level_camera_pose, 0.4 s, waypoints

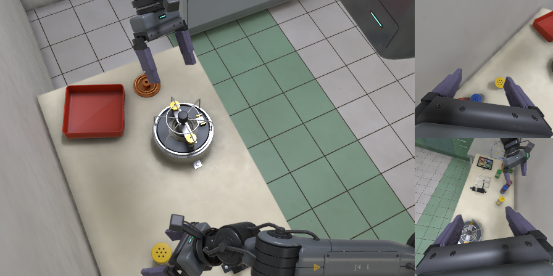R -45 799 528, 31 69 -65, -70 -30 -65, 94. L -58 939 166, -69 72 4, 41 35 84, 94. Base. Camera 1219, 3 91 42, 100 -4 0
R489700382531569435430470435094 L485735292431572504541535584094 B500500500

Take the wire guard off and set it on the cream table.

R486709390523577441403515482054
